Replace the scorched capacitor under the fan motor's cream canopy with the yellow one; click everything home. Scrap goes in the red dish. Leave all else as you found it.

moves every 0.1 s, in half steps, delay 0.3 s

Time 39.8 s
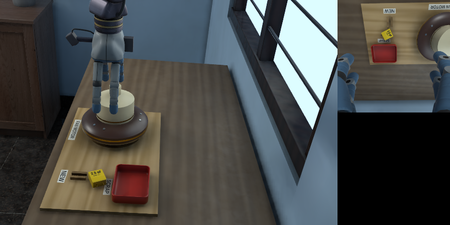C532 R476615448499600500498500600126t518426647i518574647m482574647r482426647e412514390

hold
R499502508500508500500
R500504522500522500500
R497508545500540500500
R496510563500560500500
R495514578502572500500
R495514582502578500500
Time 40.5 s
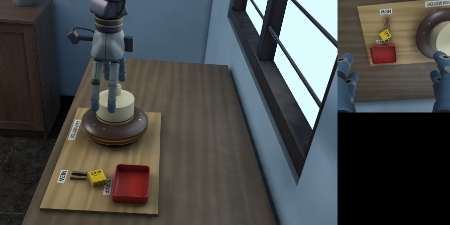C532 R476616452499600500513500599126t518426647i518574647m482574647r482426647e413515393

R494514584502580500500
R494514584500580500500
R494516584500580500500
R496518584502580500500
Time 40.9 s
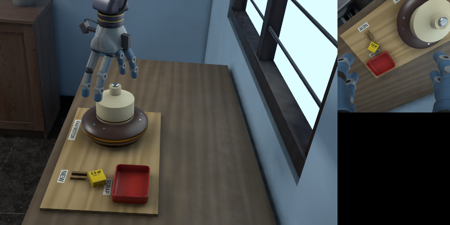C532 R474618468499600500561500579126t518426647i518574647m482574647r482426647e417520403

R497520580502578500500
R496522574502574500500
R496522560500562500500
R497516543500544500500
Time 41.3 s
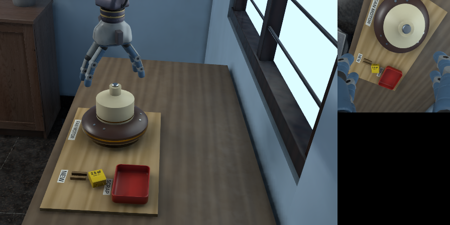C532 R473621483500600500591500541126t518426647i518574647m482574647r482426647e419525411

R500510524502526500500
hold
hold
hold
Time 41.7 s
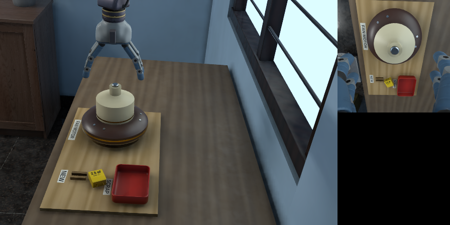C532 R473625494500600500600500502126t518426647i518574647m482574647r482426647e422533421

R501522504t500502500i500498500m500498500r500502500
R499544508t500504500i500497500m500497500r500503500
R500572512t500511503i500484504m500484504r500516504
R500582512t500501500i500499500m500499500r500501500
R502588510t500501500i500498500m500498500r500502500
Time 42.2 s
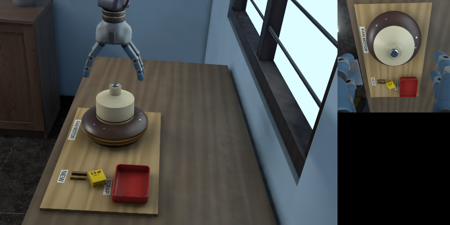C532 R473626495500600501600500501126t518427647i518573647m482573647r482427647e422533421

R501578504t500515503i500477503m500477503r500523503
R500560500t500499499i500503498m500503498r500497498
R500542500i500507498m500507498r500493498
R498524500i500512496m500511496r500488496
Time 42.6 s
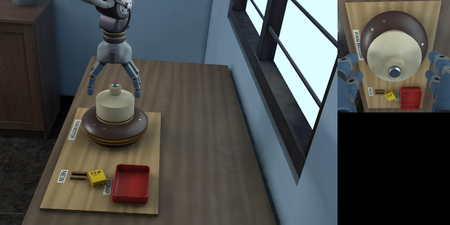C532 R473642497500600500600500501119t518432648i518567648m482567648r482433648e425539427

Ri500505498m500505498r500495498
hold
hold
hold
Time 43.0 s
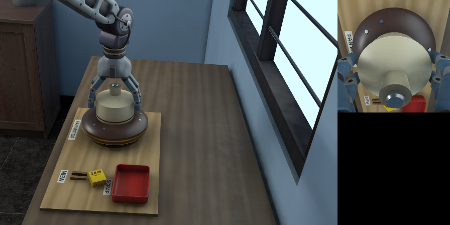C532 R473652497500600500600500501122t518431647i518569647m482569647r482431647e427542429

Rt500506500i500496500m500496500r500504500
Rt500510500i500492500m500492500r500508500
Rt500512500i500490500m500489500r500510500
Rt500509500i500489500m500489500r500511500
Rt500506500i500489500m500494500r500511500
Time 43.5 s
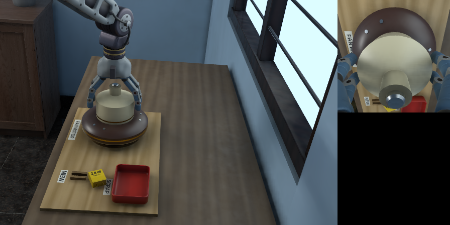C532 R473651497500600500600500501113t518436647i518565646m482565646r482435647e427542429

Rt500494500i500498500m500498500r500505500
Rt500510502i500475501m500474501r500523501
Rt500529501i500452495m500450495r500546495
Rt500543496i500435485m500434485r500564484
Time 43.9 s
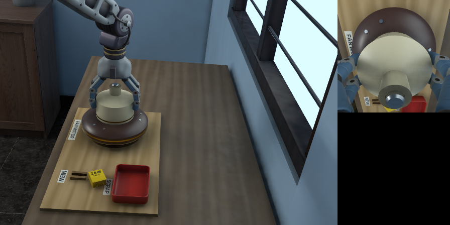C532 R473652497500600500600500501102t518441647i518559646m482561646r482443646e427542429

Rr500564484
R498496500
R498492500
R498484500i500436484
R498474500
R498462500
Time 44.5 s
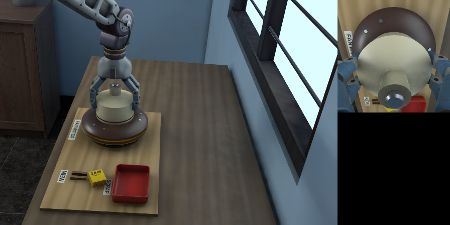C532 R473651497500600500600500501097t519444648i518557646m482558646r482444646e427542429

R500462500
R500444500
R500416502498500498500
R506398497
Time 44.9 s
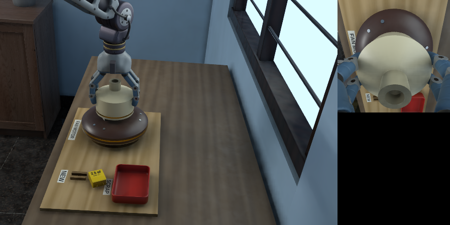C532 R473647497500600500600500501097t519444647i518557646m482558646r482444646e426541428

R516398489
R542420471
R569454452
R591482438
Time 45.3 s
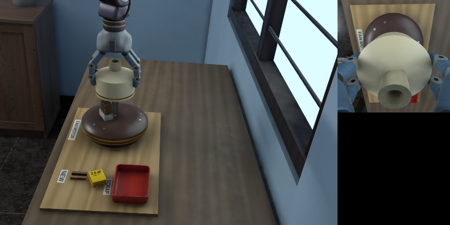C532 R473630497500600500600500501097t519443647i518557646m482558646r482444646e423536424

R600496431
R604502430
R604508428
R600524431
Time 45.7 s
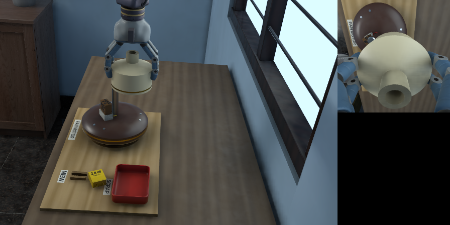C532 R491621485500600500600500501097t519443647i518557646m482558646r482444646e430535417

R595544435
R584568443
R569586452
R555602462
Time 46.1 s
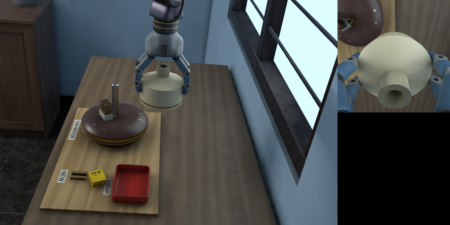C532 R511626472500600500600500501097t519443647i518557646m482558646r482444646e441540413

R544614470
R531616479
R520614487
R509598494
